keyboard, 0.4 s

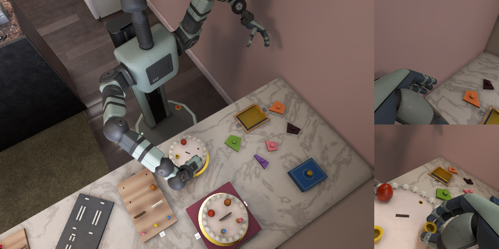R -31 1015 316, -16 92 35, 86 -5 51, 13, tips 12 27 104, 20 52 105, 5 51 105, -8 35 47. L 305 868 856, 1 65 -76, -98 -15 -14, 81, tips 13 10 103, 18 -89 104, 3 -89 105, -11 -90 102. Base. Camera 1133, -4 90 44, 100 5 0

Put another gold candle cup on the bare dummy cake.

R> f9 x13
